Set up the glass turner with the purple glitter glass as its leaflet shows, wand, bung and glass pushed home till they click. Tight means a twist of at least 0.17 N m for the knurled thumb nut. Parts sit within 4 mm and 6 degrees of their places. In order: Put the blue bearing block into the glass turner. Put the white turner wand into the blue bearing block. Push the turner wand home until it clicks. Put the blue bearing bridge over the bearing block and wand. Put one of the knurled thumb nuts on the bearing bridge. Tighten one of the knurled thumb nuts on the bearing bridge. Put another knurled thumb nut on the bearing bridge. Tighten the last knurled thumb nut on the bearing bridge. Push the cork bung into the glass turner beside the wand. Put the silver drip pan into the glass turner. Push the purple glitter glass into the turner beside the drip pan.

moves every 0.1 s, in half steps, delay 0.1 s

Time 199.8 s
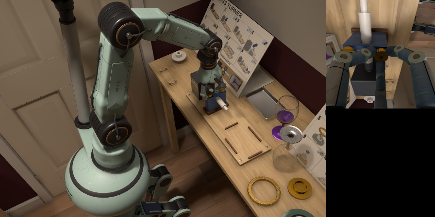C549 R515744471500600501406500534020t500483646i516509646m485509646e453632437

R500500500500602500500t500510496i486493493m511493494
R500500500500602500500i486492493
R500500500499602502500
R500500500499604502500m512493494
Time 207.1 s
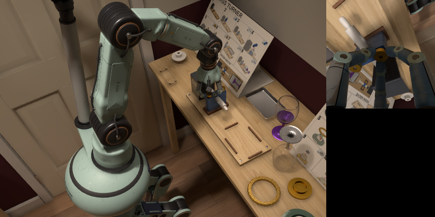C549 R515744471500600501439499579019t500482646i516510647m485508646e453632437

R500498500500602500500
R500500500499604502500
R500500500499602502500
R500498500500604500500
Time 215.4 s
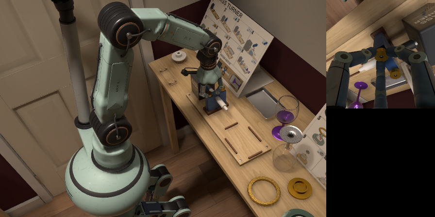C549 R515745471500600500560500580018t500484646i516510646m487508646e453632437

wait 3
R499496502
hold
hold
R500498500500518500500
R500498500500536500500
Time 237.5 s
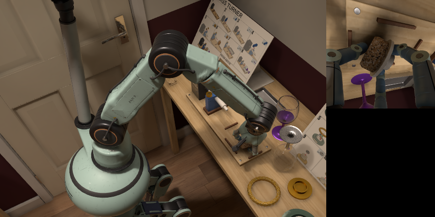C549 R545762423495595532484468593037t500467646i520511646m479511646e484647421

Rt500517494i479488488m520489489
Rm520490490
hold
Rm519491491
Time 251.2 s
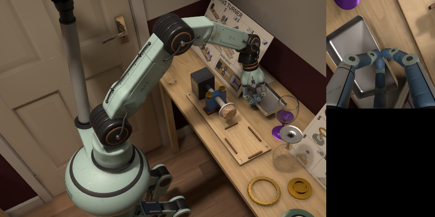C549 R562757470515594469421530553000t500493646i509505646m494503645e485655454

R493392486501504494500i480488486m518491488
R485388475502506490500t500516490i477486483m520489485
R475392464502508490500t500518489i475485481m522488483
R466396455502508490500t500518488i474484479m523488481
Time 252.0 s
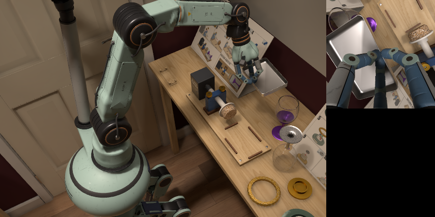C549 R547712452526592469433540563000t500493646i508505646m494502645e455632436

R447476409499508488500
R466514407497502488500
R490560427495494496500
R506596454496490505500
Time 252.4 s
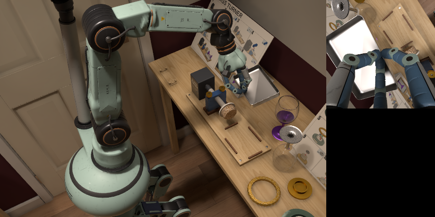C549 R539711435532589468438545564000t500494646i508505646m494502645e441628430

R504614471497488512500
R490616480497488516500
R475610482496490518500
R466604482497494521500
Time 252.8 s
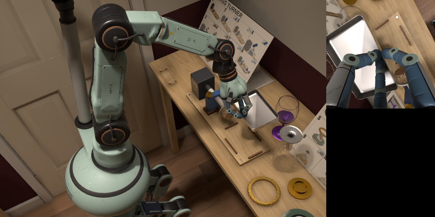C549 R538736428526591468428540557000t500494646i508505646m494502645e453631433

R466584487498496519500
R469570490497496516500
R480552495
R492538498501500503500t500517489i477486482m521489484
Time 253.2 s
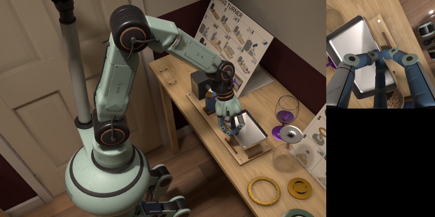C549 R531754426515593467422532554000t500494646i508505646m494502645e462635435

R498520499t500513492i481488487m516492489
R500506500
hold
hold
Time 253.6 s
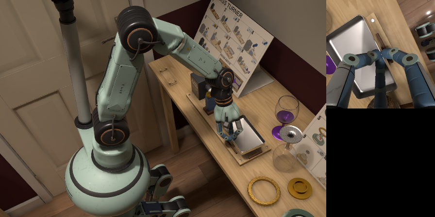C549 R530757426514593467422531554000t500493646i508505646m494502645e464635435

R502506501499496506500
R505514503499492511500
R505514503500492509500
R502508501501496507500
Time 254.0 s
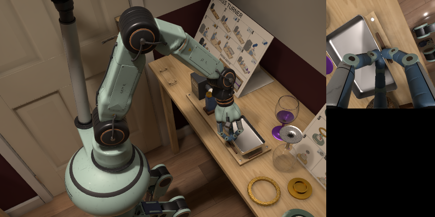C549 R531759426511594468418527551000t500493646i508505646m494502645e467637436

R500502500501498503500
hold
hold
R500504500
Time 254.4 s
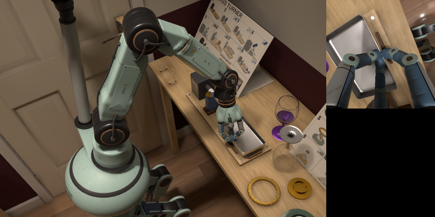C549 R531760426510594468417525550000t500493646i508505646m494502645e467637436

R500508500
R502510501
R500510500501500503500
R500510500i482489488
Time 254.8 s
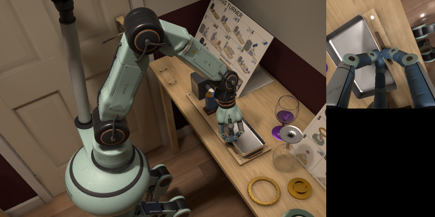C549 R531762426509595469417524550000t500493646i508505646m494502645e469638436

R501510498500500500500
R505506498
R508504497501500498500
R503506497500500496500
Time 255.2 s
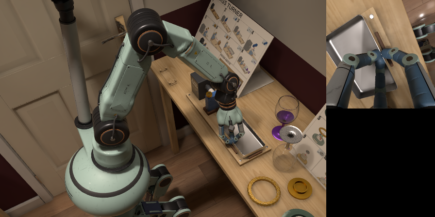C549 R532763426509595469417524550000t500493646i508505646m494502645e471639436

R498508499500500491500
R498510499500500491500t500515491i480487485m519490486
R498512499502500492500t500513493i482488488m516491489
R497510501501500494500t500514492i481487487m517491488
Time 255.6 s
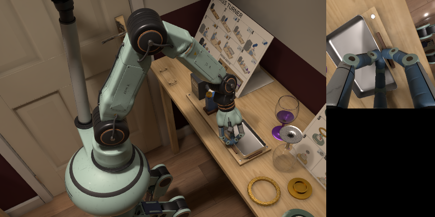C549 R532766426515594469418529550000t500493646i508505646m494502645e470639436

R497506501t500516490i478486484m520489485
R503500499t500519488i475485481m523488482
Rt500520487
Rt500519488
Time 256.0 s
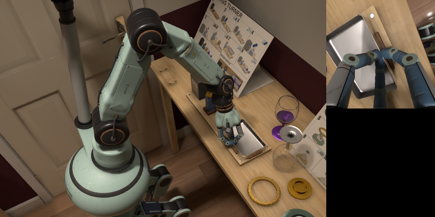C549 R532766426516594469419530550000t500493646i508505646m494502645e470639436

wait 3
Rt500511494i485491491m513493491
Rt500501499i498499499m501499499
Rt500498500i502501500m498501500
Rt500496500i503502500m497502500
Rt500493500i505503500m495504500
Rt500493500i506503500m495504501
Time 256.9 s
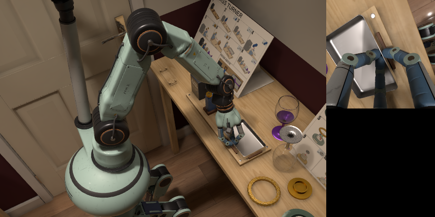C549 R532766426516594469419530550007t500489646i511507646m491504645e470639436

Ri506503500m495504501
hold
Ri500500501
Ri498499500
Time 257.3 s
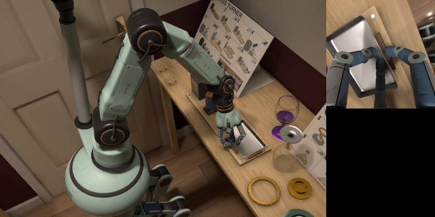C549 R532766426516594469419531550018t500484646i517510647m486508646e470639436

hold
hold
R495484502
R492466503501502498500
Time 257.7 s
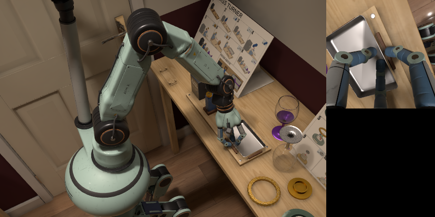C549 R531764426516594469419531550017t500484646i515509646m486508646e469638436

R497456501504510495500
R508456497508524493500
R521474488513540486500
R527494479517552482500t500493500i506503500m494504500
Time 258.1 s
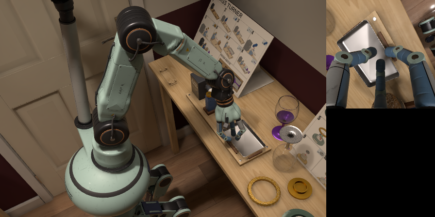C549 R534756424517595472435532569017t500483646i515509646m486508646e463635434

R527500475519556478500t500481500i516509500m483510500
R524496476520558476500t500471500i525515500m474515500
R518490475520556476500t500465500i531518500m468518500
R516486474520556476500t500473500i525515500m475514500
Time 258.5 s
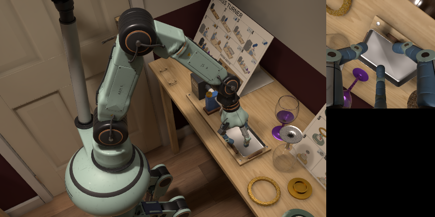C549 R539755419523595478476527593083t500449647i542524647m458524647e463635432

R511484476521554474500
R508484477522554472500
R506484478523554473500
R502486481525554474500m499501500
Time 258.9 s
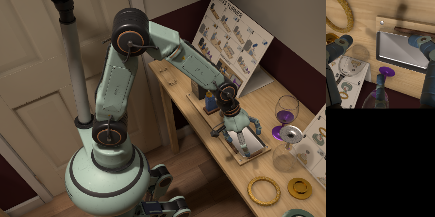C549 R541752415533593482516514598105t500439646i552531647m448530647e459633430

R501488483526552472500
R502490486526550472500
R502492490529550471500
R504494495530548472500
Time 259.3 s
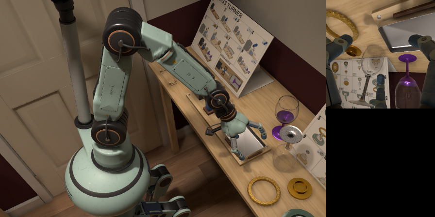C549 R542749412547587486555483582105t500439646i552531647m447530647e455631429

R509496504535546472500
R515498509538544471500
R521498516540538470500
R528498526541534468500
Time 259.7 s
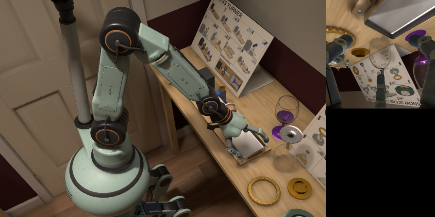C549 R546749414562578493569449552105t500439646i552531647m447530647e455631429

R537490539546528468500
R546480548548522467500
R547466555546514468500
R548454558541506468500
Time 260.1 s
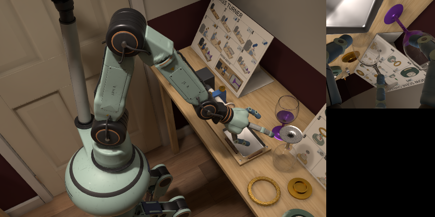C549 R555744424577563504561424522105t500439646i552531647m447530647e458633429

R541450550530500472500
R534456540521498479500
R528478526512498488500
R525500514
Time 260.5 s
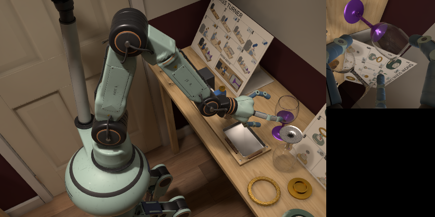C549 R563735433586549513549413508105t500439646i552531647m447530647e460633430

R516508503501498498500
hold
hold
hold
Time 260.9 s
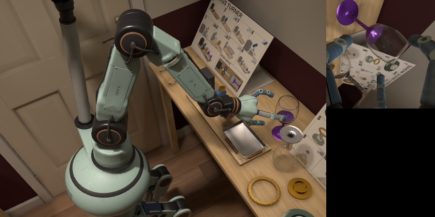C549 R565736433586548514548413508105t500439646i552531647m447530647e462634430

R514506504
R528512506
R540518510
R543520511
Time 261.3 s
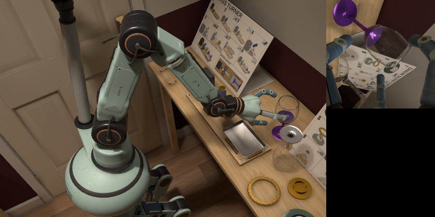C549 R572739435586549514548413508105t500439646i552531647m447530647e467637430

R540520510
R532516506
R519510502
R510506502
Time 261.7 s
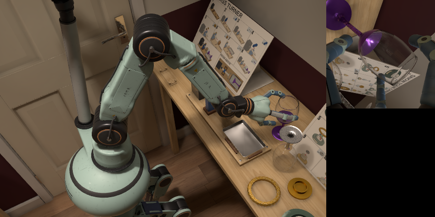C549 R578742436586549514548413508105t500439646i552531647m447530647e474640431

hold
hold
Rt500506500i496497500m504497500
hold
Rm504497500
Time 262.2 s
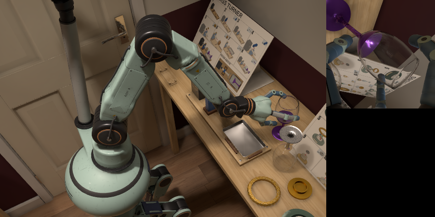C549 R578742436586549514548413508101t500442646i551530647m449529647e475641431

Ri496498500m505498500
Ri496498500m505498500
Rt500501500i496498500m505498500
Rt500503500i496498500m504497500
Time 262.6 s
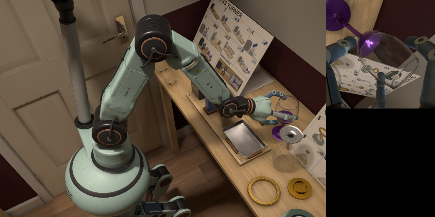C549 R578742436586549514548413508092t500445646i546527647m454527647e474641431

Rt500503500i496498500m500499500
Rt500504500i501500500
Rt500505500i501500500
Rt500505500
Rt500501500
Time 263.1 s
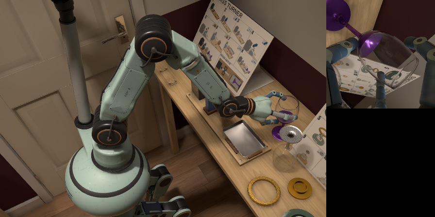C549 R578742436586549514548413508086t500451646i545526647m456525647e474641431

Rt500508499i489494499m512494499
Rt500517497i477487496m523487496
Rt500524495i469483492m531483492
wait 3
R501482498
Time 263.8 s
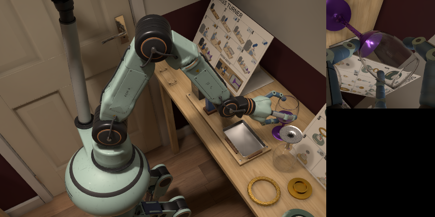C549 R578742436586549514548413508082t500453646i544525646m457524647e474641431

R500460500
R493438501495496496500
R479426502487490494500t500519496i470487493m531485492
R446430503469478496500
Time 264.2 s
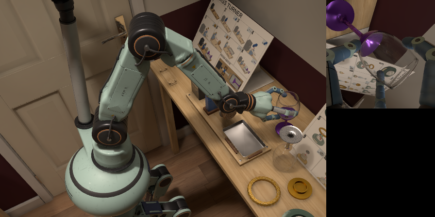C549 R576730436587547515546412514080t500455646i544523646m457523647e465635430

R412448505452464500500
R392478505440458505500
R389506502432458513500
R404514498430460514500i469488493m531486492
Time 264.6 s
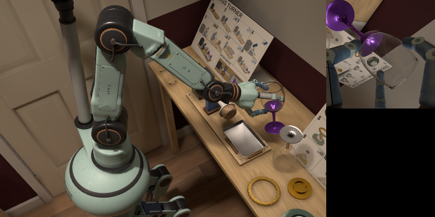C549 R557724437581556517539426554080t500455646i544523646m457523647e442628430

R419508494430462514500
R438500491430462514500
R458490491428464513500
R477494492429468516500
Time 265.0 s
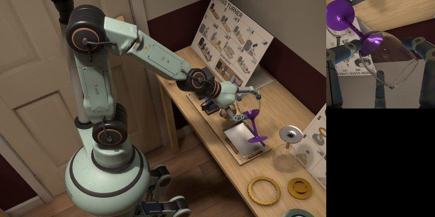C549 R540724435571571502521476595080t500456646i543524646m457523647e428627429

R487504494430470523500m532487491
R498524495431474530500
R505544494430478532500
R509568495435482532500i468488492
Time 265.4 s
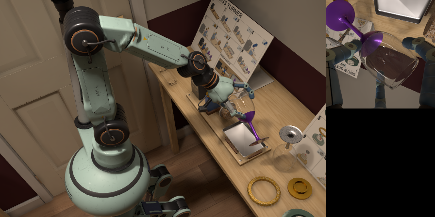C549 R539728432559578480503522597079t500456646i544524646m457524647e437627429

R510584498441484532500
R504582502454488527500
R498568508470492517500
R492548512485496509500
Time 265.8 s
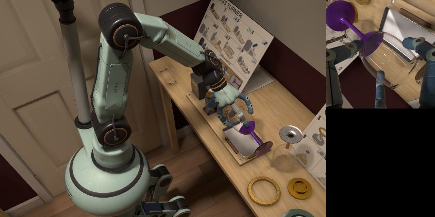C549 R540745432545577455485557581079t500457646i544525646m457524647e459634438

R491530514
R495514511t500517496i467489492m532487491
hold
hold
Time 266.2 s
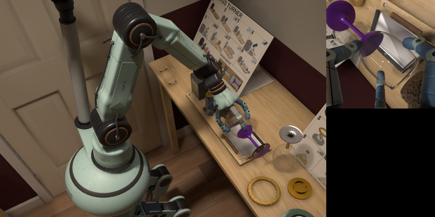C549 R539751434544576452483559578079t500457646i543526646m456525646e462636440

hold
R499500502502498501500t500523494i460483487m542482485
R499502506505498503500t500524493i458482485m544481483
R498502508507496503500i458481485
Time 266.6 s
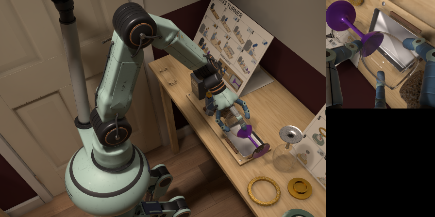C549 R539751435543578455481557580079t500458646i543526646m457525646e462635440

R500500509507496503500i457481485m545480483
R498500510505498503500
R496500509
R495500511
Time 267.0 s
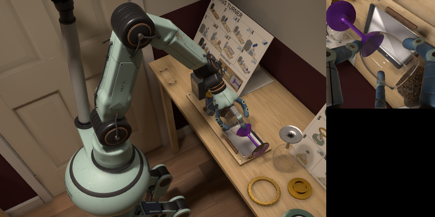C549 R538751437543580458479554581079t500458646i543526646m457525646e461635440

R495498511
R496498509
R497500507t500522493m546481482
R496500509
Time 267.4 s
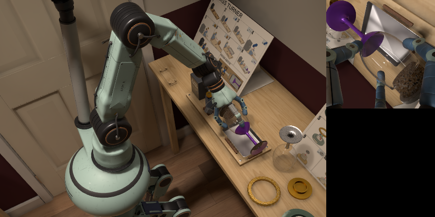C549 R537751439543580458479554581079t500458646i543526646m457525646e461635440

R496500509
R496498509t500522494i458483486m545481483
R496498509
R496500509
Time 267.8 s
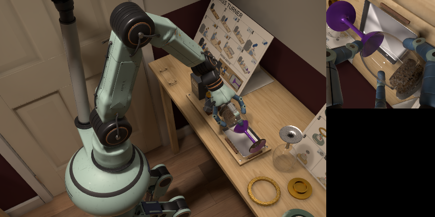C549 R536751441543580458479554581079t500459646i543526646m457526646e460635441

R497500507
R497500507
hold
Rt500521494i457483485
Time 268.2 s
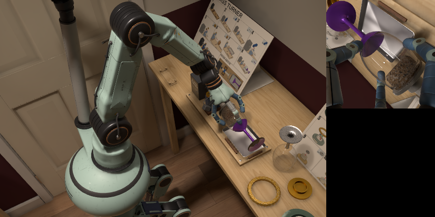C549 R536751442543580458479554581078t500459646i543526646m457525646e460635441

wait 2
R500498500498500499500
R500498500496502498500
R498500504496502498500t500520495i457484486m545482483
R498500510
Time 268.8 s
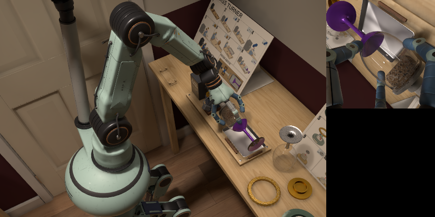C549 R536751442543579456480555581078t500459646i543526646m457525646e461635442

R494498513
R494498513i456484485m546482482
R493498515t500520495i455484484m547482481
R492498518
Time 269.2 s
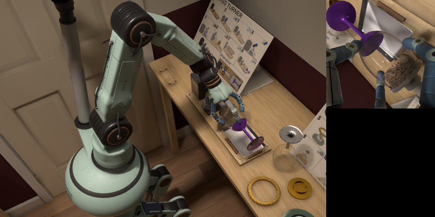C549 R535751443543579456480556580078t500457646i543524647m457524647e461636442

hold
Rt500528491i461480486m540480485
hold
hold
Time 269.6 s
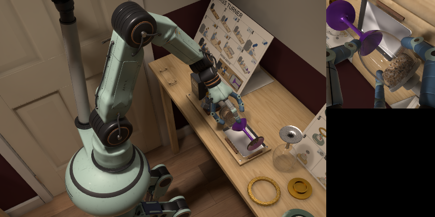C549 R535751444543578455481557580078t500454647i543521647m457520647e461636443

R493496515
R492496518
hold
hold
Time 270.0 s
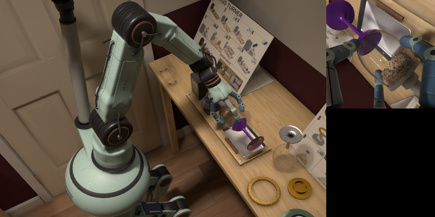C549 R535752444543578455481557580078t500453646i543519647m457519647e461636443

R496494505
R499494497
R501494498
hold
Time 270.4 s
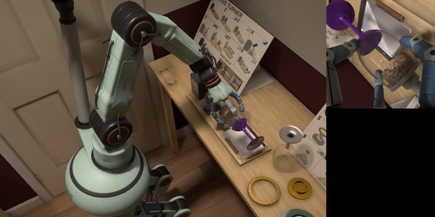C549 R535751444543579456480556580078t500454646i543520647m457520647e461636442

R499498502i460481485m540481484
hold
hold
R501500498
R503502495
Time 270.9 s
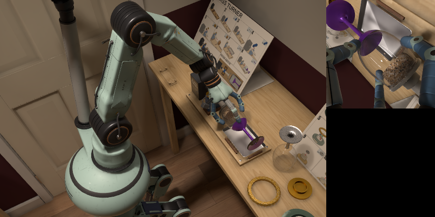C549 R535751444543579456480556581078t500455646i544521647m457521647e461636442

hold
R500500500
R497498505
R495500511
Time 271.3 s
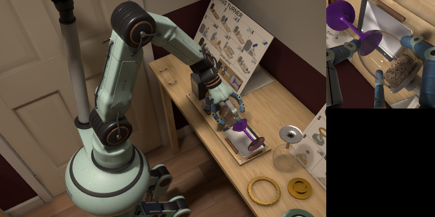C549 R535751444543579456480556581078t500455646i544521647m457521647e461636442

R494500513
R493500515
R492498516
R493498521
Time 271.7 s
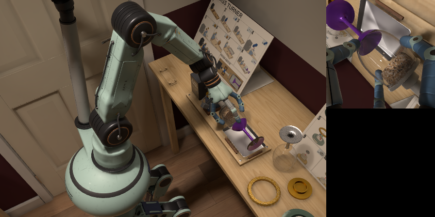C549 R535751444543579456480556580078t500453646i544518647m457518647e461636443

Ri461484486m539483485
R492498516
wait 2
R497498507
R501498498
